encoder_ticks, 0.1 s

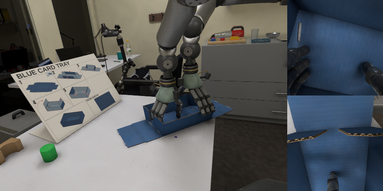R joints 96 3 -116 92 -64 6 39, 470 29 787, -2 1 -100, -76 65 3, 126, tips 0 -102 125, 23 101 130, 0 101 129, -23 102 129. L joints 94 20 -120 88 -62 3 -143, 543 115 759, 1 1 -100, -52 -85 -1, 86, tips 0 53 145, 23 -50 147, 0 -50 146, -23 -50 146. Torso joints 680. Base. Camera 344 723 1127, 41 -83 -37, -91 -41 -9
3136,2085,731,3092,1324,2118,2493,126,0,-102,125,23,101,130,0,101,129,-23,102,129,3114,2271,686,3053,1346,2087,426,86,0,53,145,23,-50,147,0,-50,146,-23,-50,146,680,0,0,2048

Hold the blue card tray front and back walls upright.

3136,2082,729,3088,1323,2116,2493,126,0,-84,140,23,80,144,0,80,143,-23,80,143,3102,2267,681,3039,1355,2087,419,85,0,52,145,23,-50,147,0,-50,147,-23,-50,146,679,0,0,2048
